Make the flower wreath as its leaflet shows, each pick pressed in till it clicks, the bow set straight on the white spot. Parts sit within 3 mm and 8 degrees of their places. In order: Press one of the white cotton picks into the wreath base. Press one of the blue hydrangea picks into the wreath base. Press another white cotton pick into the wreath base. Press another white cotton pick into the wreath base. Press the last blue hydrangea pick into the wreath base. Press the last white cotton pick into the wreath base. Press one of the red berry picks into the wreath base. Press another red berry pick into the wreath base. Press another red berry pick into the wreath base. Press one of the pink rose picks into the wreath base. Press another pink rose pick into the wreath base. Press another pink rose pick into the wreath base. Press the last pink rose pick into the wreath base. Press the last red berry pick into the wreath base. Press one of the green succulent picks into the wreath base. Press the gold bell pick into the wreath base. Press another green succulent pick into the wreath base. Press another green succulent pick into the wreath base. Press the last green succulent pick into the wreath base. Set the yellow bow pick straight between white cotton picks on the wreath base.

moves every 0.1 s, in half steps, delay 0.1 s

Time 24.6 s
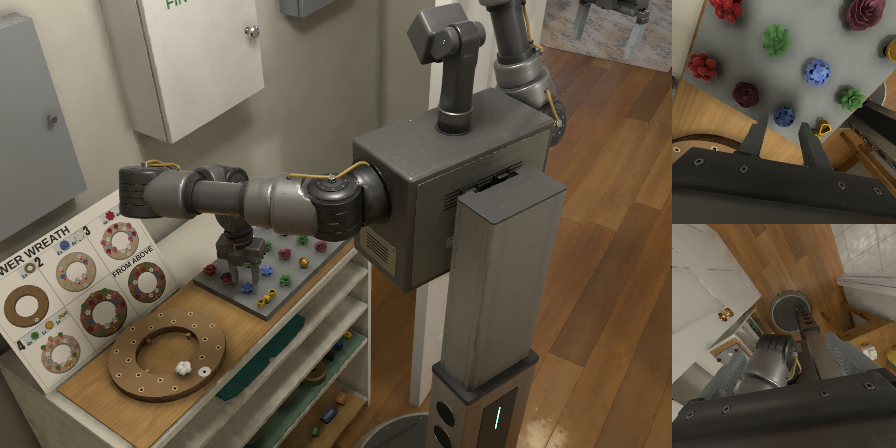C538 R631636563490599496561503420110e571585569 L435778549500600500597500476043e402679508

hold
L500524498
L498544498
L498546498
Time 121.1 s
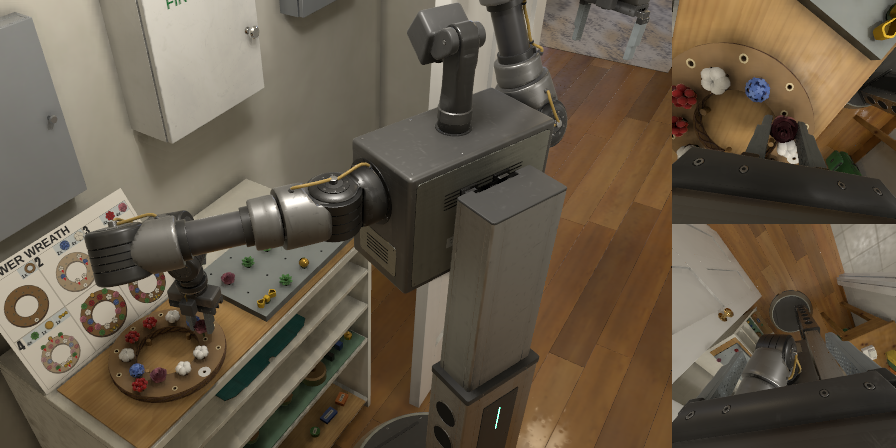C538 R631636563490599496561503420110e571585569 L414779509500600500596500471033e403677459

L502500502
L502500502
hold
hold
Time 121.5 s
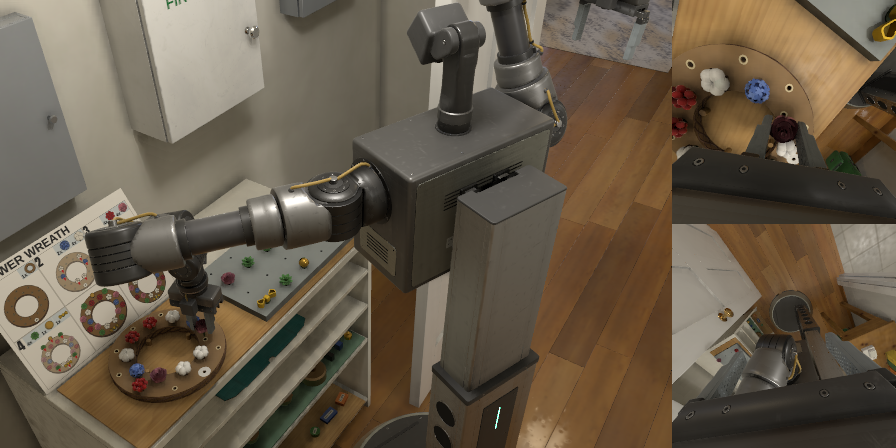C538 R631636563490599496561503420110e571585569 L414779510500600500596500471033e402677460

hold
L500504500
L500510500
L500512500
L500512500
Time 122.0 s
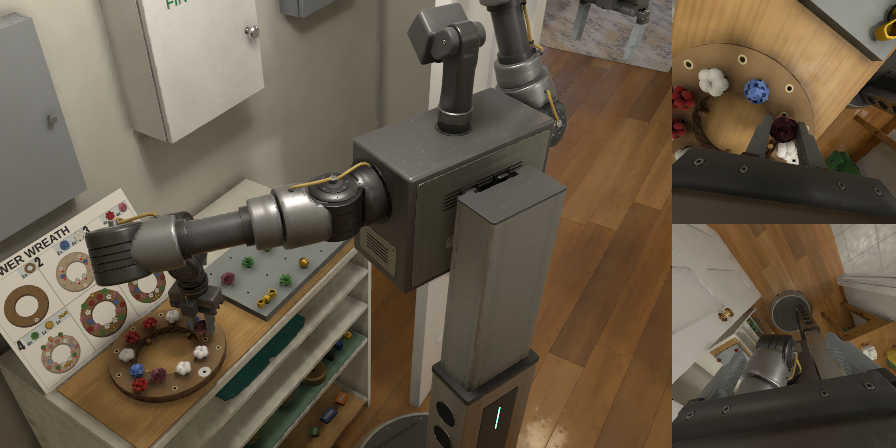C538 R631636563490599496561503420110e571585569 L414780510500600500596500471033e402677460

L498512500
L500512500
L500512498
L500512500e502512500
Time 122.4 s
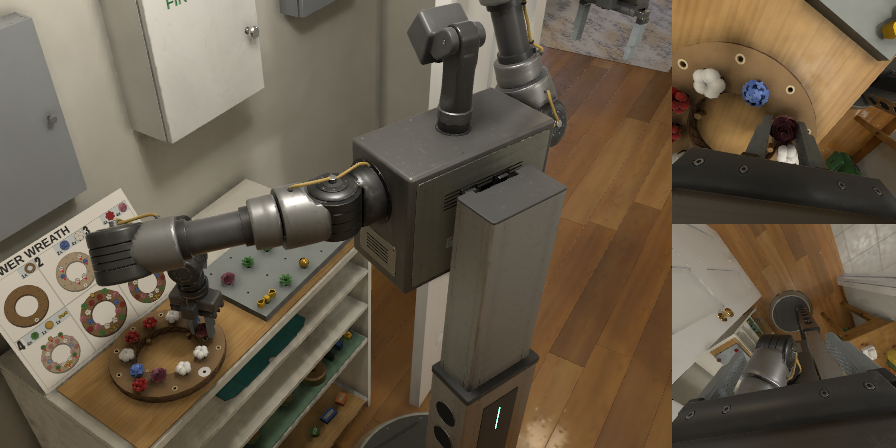C538 R631636563490599496561503420110e571585569 L414783510500600500596500471033e402678461

L500512500
L500512500
L500512500
L500512500
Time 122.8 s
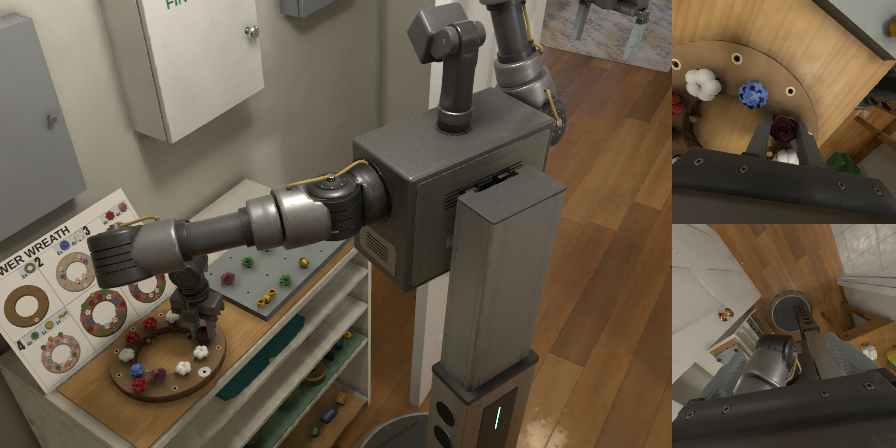C538 R631636563490599496561503420110e571585570 L414785510500600500596500471033e402680461

hold
hold
L500504500
hold
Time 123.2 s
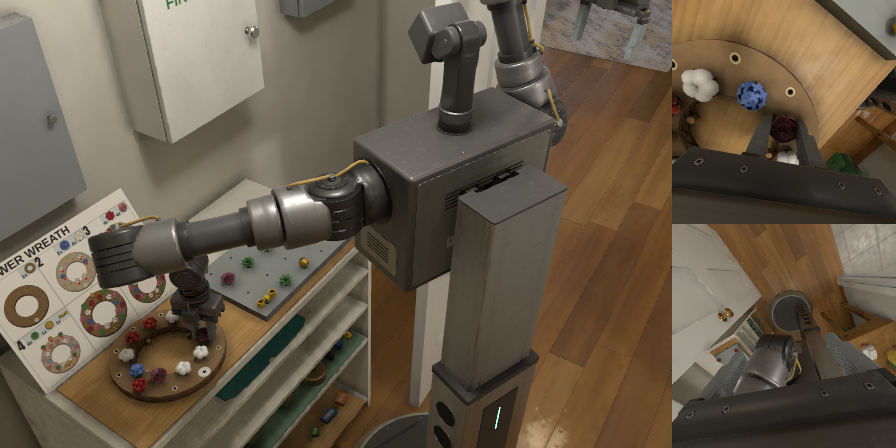C538 R632637563490599496561503420110e571585571 L414786510500600500596500471033e402681462

hold
L500500500
hold
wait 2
L500500500500500500514
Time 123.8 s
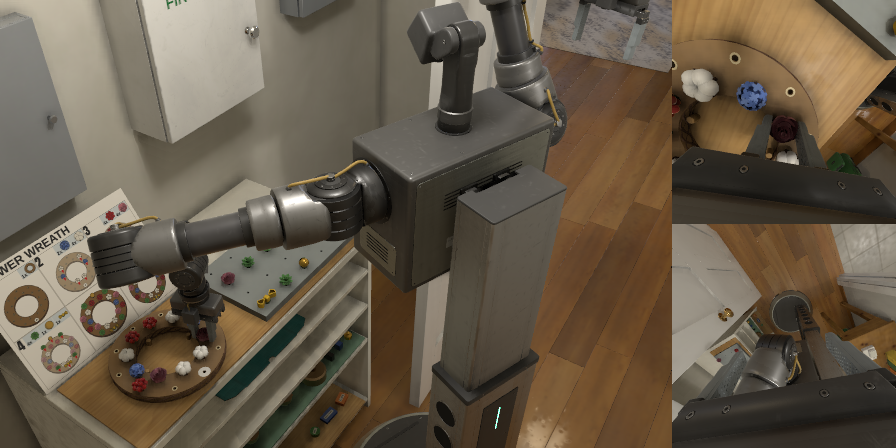C538 R631636563490599496561503420110e571585570 L414786510500600500596500471033e402681462

L500500500500500500510
hold
hold
L500496500
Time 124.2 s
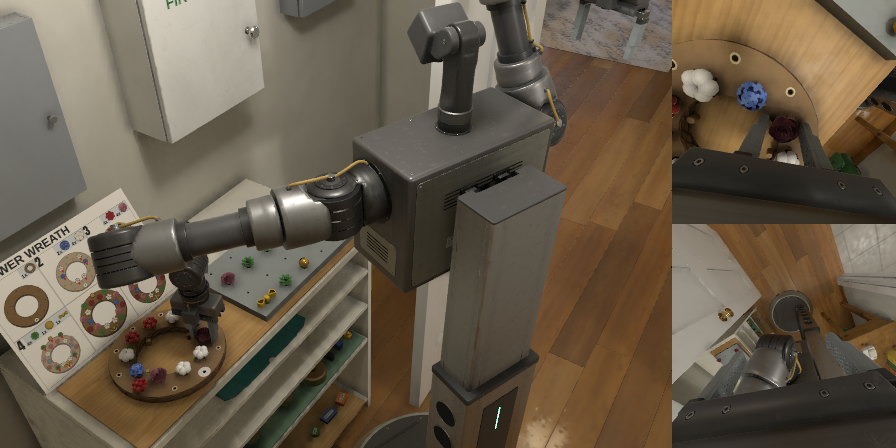C538 R631636563490599496561503420110e571585570 L414786510500600500596500471043e402681462

L500482500
L501464504
L504446521
L509438545
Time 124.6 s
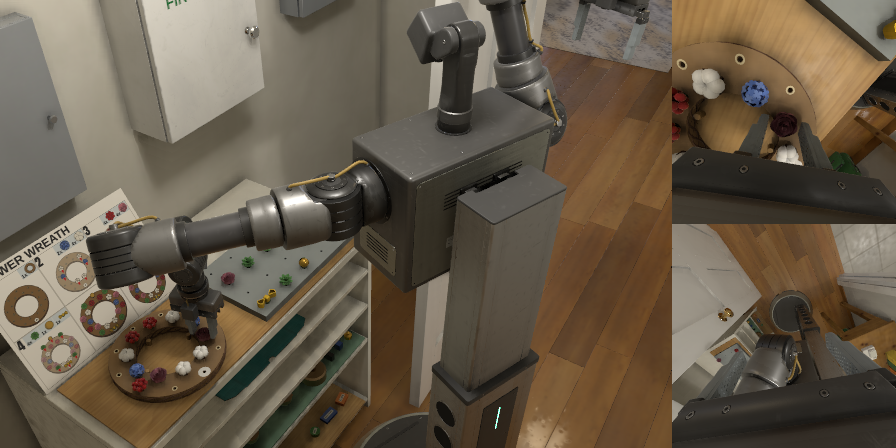C538 R631636563490599496561503420110e571585570 L414781510500600500596500471043e402679460

L514450579
L517470604
L518488616e486490626
L520496619e493492629
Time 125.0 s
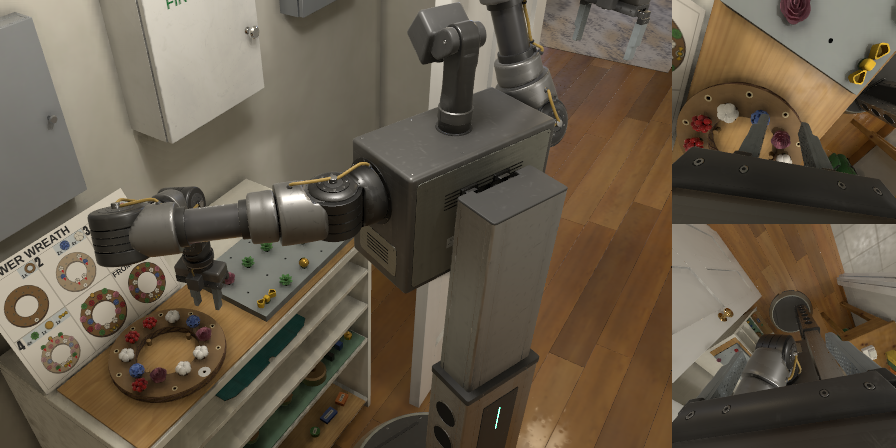C538 R631636563490599496561503420110e571585570 L417773526500600500596500471043e400676472

L520502617e502498627
L522508611e510506619
L519516596
L515522577
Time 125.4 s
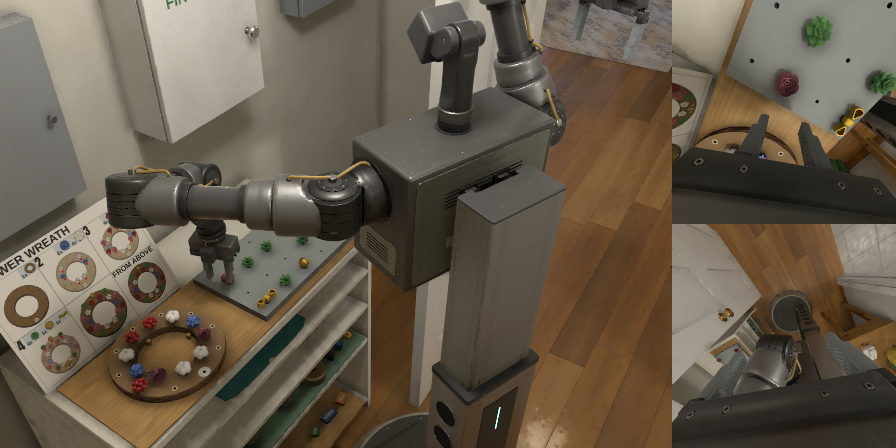C538 R631637563490599496561503420110e571585571 L421774549500600500596500471043e400676497

L508526549
L503522525
L500512508
L500504502
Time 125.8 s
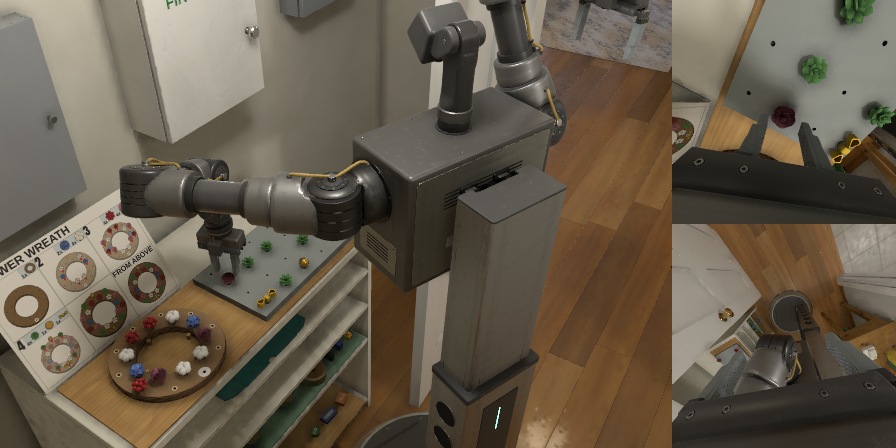C538 R631637564490599496561503420110e571585570 L422778558500600500596500471043e402679509

hold
hold
L500502500
L500522500
